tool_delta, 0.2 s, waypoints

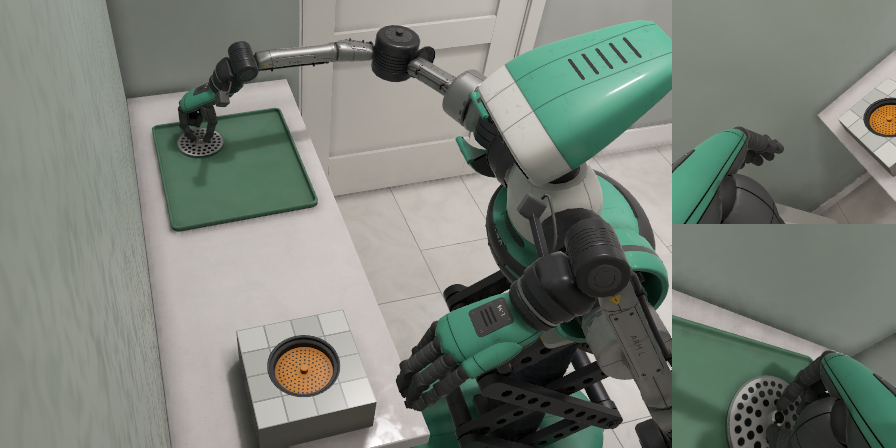R -263 989 1243, 0 100 -1, -99 0 14, 7, tips 15 31 125, 15 62 125, 6 44 74, -10 40 66, -21 39 59. L 164 689 450, 0 100 0, 98 0 19, 96, tips 15 12 123, 21 -106 124, 4 -106 125, -13 -107 122, -28 -104 102. Base. Camera 1014, 3 71 70, 100 -4 0

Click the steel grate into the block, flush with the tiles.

R500501501500500500493t501513496i502487496m500500499r500500498l500501498 L500499500 B500501500
